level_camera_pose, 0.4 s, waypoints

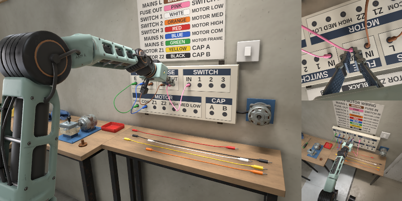R 79 133 883, 48 41 78, -85 0 52, 11. Base. Camera 412, -1 23 97, 100 6 0
R520533471548541578415500552011 B500500500

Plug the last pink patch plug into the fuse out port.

R521533472548541578415499552000
